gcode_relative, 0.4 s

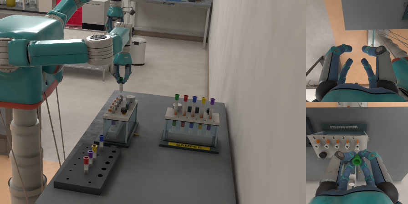R 409 46 1038, 0 -1 -100, 77 63 -1, 8, tips 0 -12 123, 12 0 123, 0 9 123, -10 0 122. L 321 439 1169, -1 0 -100, 62 -78 0, 36, tips 0 25 123, 25 0 123, 0 -25 123, -25 0 123. Base. Camera 564 -1541 1555, -1 93 -36, 100 4 8

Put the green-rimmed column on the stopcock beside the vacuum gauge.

T1 G91 G1 X-0.4 Y0.3 Z-0.9 A0.0 B0.0 C0.0 S0.0
T1 M100 (middle) 1.0 0.0 1.0
T1 M100 (ring) -0.5 0.0 1.5
T2 G91 G1 X0.0 Y0.0 Z0.0 A0.0 B0.0 C0.0 S36.0
